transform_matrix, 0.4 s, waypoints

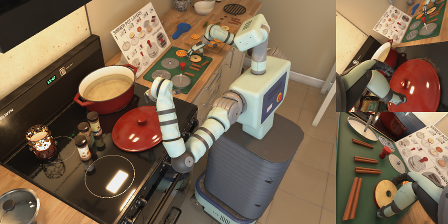R 548 -208 925, 0 1 -100, 67 75 1, 73, tips 12 -3 104, 20 82 105, 5 83 105. L 324 419 1105, 0 0 -100, -96 28 0, 62, tips 13 -2 104, 20 -77 106, 5 -76 105. Base. Camera -320 1067 1996, 46 -53 -71, -75 -66 1
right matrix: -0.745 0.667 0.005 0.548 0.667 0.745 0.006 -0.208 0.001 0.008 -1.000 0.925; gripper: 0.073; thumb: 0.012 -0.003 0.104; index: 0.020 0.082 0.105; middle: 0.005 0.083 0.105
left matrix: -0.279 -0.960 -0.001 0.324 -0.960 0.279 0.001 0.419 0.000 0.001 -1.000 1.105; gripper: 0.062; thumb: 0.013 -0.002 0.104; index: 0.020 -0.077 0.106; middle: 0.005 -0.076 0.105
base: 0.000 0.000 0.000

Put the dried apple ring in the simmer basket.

right matrix: -0.736 0.677 0.005 0.545 0.677 0.736 -0.002 -0.204 -0.005 0.002 -1.000 0.960; gripper: 0.056; thumb: 0.013 0.005 0.105; index: 0.020 0.079 0.106; middle: 0.006 0.080 0.105
left matrix: -0.271 -0.963 0.000 0.324 -0.963 0.271 0.000 0.419 0.000 0.000 -1.000 1.106; thumb: 0.013 -0.001 0.105; middle: 0.005 -0.077 0.105
base: 0.000 0.000 -0.001
